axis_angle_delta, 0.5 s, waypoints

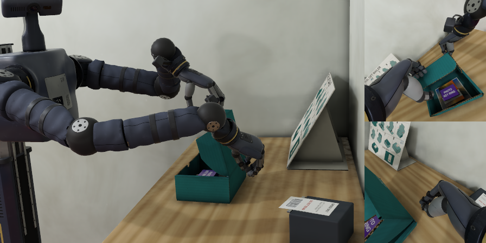R 726 -102 106, -18 43 -88, 92 39 0, 0, tips 13 41 122, 22 48 125, 4 50 125, -13 51 122, -27 53 109. L 592 3 234, 9 0 -100, -100 4 -9, 54, tips 15 -13 124, 21 -83 125, 4 -80 125, -12 -81 121, -28 -84 109. Base. Camera 943 -1356 510, -29 93 -21, 96 28 -6

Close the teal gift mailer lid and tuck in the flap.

right position: 0.1 -0.5 0.3; rotation: -0.55 0.69 0.47 0.1; thumb: 0.1 0.1 0.0; index: 0.0 0.2 0.0; middle: 0.0 -0.1 0.0; ring: 0.0 0.0 0.0; little: 0.0 0.0 0.0
left position: 2.9 -0.1 2.7; rotation: -0.11 0.99 0.03 3.3; gripper: 5.8; thumb: 0.0 0.3 0.0; index: 0.1 0.0 0.0; middle: 0.0 -0.4 0.1; ring: 0.0 -0.2 0.0; little: 0.0 -0.2 0.0
base: 0.0 0.0 0.0
